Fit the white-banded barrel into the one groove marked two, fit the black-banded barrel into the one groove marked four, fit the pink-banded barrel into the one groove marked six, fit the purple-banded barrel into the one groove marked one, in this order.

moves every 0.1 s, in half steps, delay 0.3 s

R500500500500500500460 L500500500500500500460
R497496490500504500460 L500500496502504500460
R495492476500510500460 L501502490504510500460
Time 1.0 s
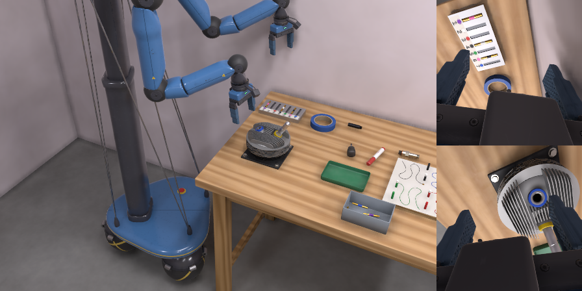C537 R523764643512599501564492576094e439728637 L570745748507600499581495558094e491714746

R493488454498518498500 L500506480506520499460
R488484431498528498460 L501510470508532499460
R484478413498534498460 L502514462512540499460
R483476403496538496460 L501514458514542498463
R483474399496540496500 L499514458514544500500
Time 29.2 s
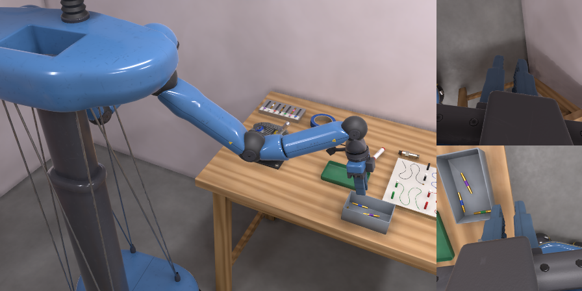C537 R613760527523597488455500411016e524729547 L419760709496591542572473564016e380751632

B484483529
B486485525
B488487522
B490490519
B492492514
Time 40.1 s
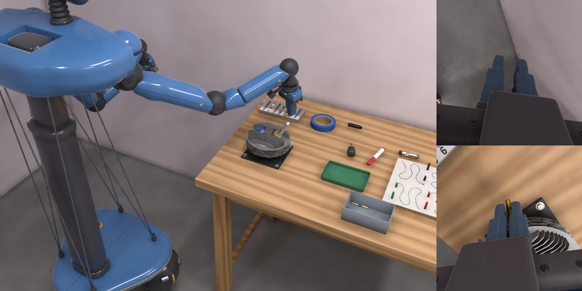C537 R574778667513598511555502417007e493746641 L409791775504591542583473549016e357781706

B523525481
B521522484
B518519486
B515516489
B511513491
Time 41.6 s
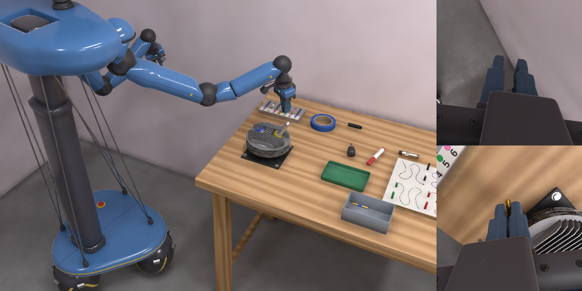C537 R569778672515598509544502410007e486746656 L420790800509591541588473539016e359781738

R481508562502480498500
R473508585502474498500
R467510600502468498500
R465510604504466496500
R465514606504466496500
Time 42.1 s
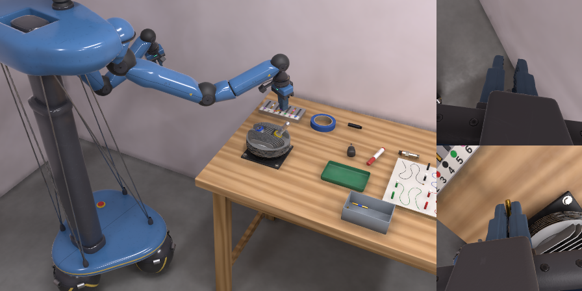C537 R567779680514598512552502415007e484748660 L419790800509591541588473539016e359781738

R467516604504466496500
R467520602504466496500
R469530598504468496500
R473546585504474496500
R479558567504480496500
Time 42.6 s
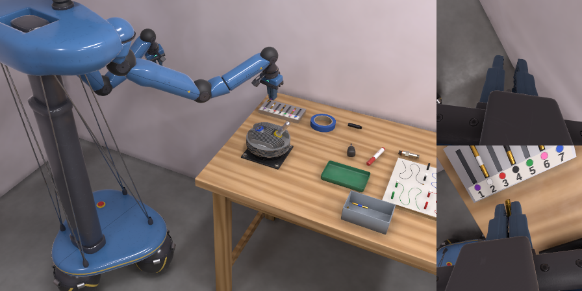C537 R558783709513597518576502435007e479751672 L419791800509591541588473539016e359781738

R488554536502488498500
R495540511
R500520498
R500506498
hold
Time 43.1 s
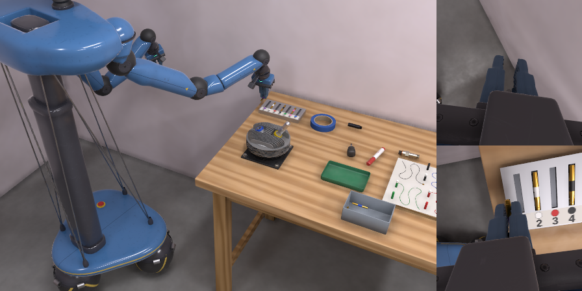C537 R551795729512597523589500453007e474753680 L419791800509591541588473539016e359781738

hold
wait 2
R500496498
hold
hold
R500500500
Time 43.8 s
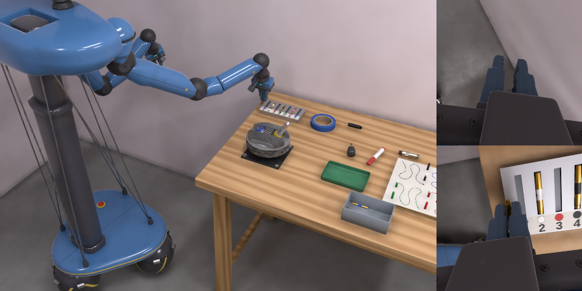C537 R551798729512597523589500453007e474754679 L419791800509591541588473539016e359781738

hold
R502500502
R515506506
R528512515500502500500
R530522515
R523528511500502498500
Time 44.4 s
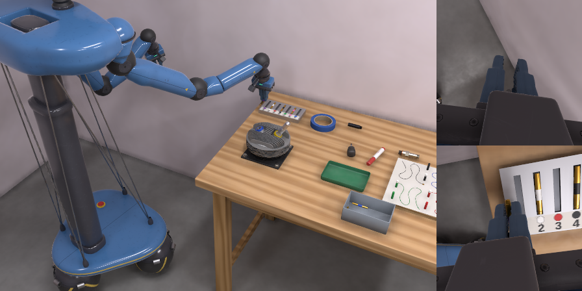C537 R552798729512597523589500453007e474753680 L419791800509591541588473539016e359781738

R513524507
R502516502
hold
hold
hold
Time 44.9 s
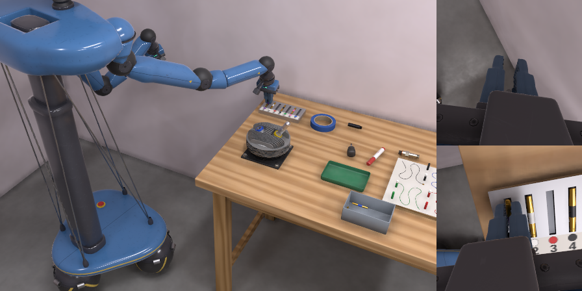C537 R558804732512597523588500452007e479744682 L420791800509591541588473539016e359781738

hold
hold
R500500500500500500510
R500500500500500500509
hold
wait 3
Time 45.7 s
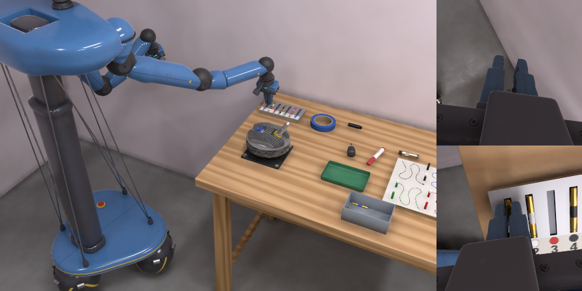C537 R557805732513597523588500452008e479744682 L419791800510591541588473539016e359781738

hold
hold
R500502500
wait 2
R500492500
R500482500
R500474500
R498474500
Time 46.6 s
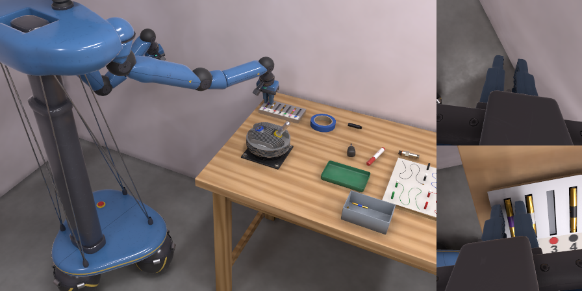C537 R557805732513597523588500452016e479744682 L419790800510591541588473539016e359781738

R498484500
R500494500
hold
hold
R491488495500500500540
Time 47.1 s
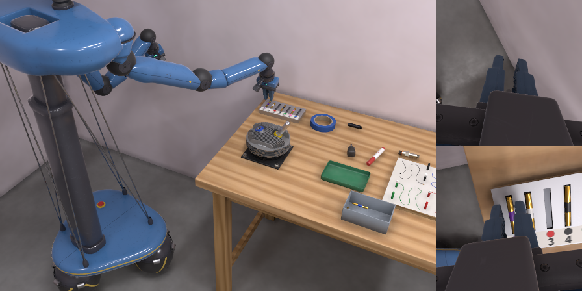C537 R557800732513597523588500452016e479744682 L419791800510591541588473539016e359781738

R481474490500500500540
R468456481502500500540
R457440475502500498540
R451432471500500498540
R451434473500500500540
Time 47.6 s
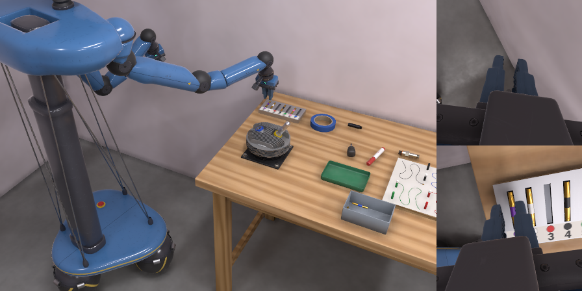C537 R555797731513597523588500452023e477748681 L419791800509591541588473539016e359781738

R462450480500500502528
R474468487
R487484493
hold
hold
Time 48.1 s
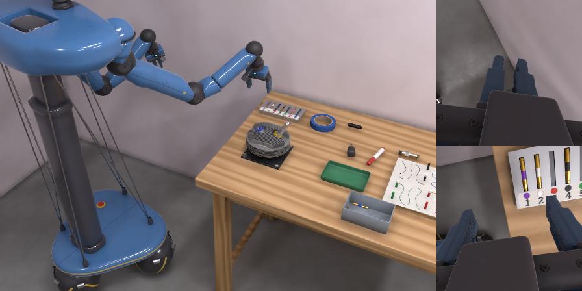C537 R544781724514596524588499452094e471758678 L419791800510591541588473539016e359781738

hold
hold
hold
hold
hold
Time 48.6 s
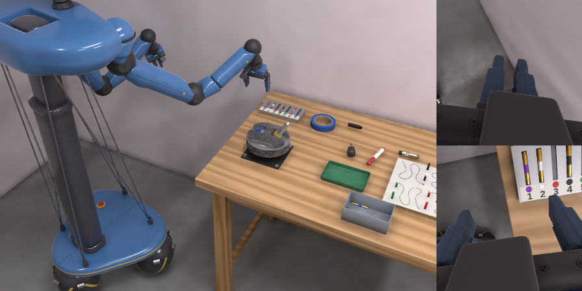C537 R542779724514596523588499452094e471758678 L419791800509591541588473539016e359781738

hold
hold
hold
hold
hold
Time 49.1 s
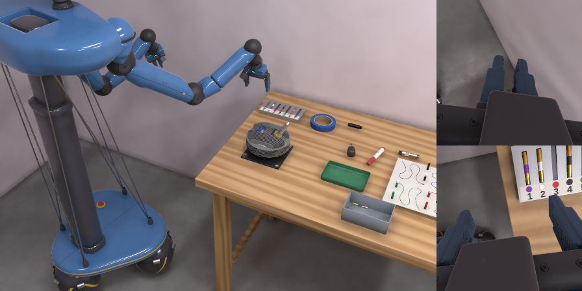C537 R542779724513596523588499452094e471758678 L419791800509591541588473539016e359781738

done
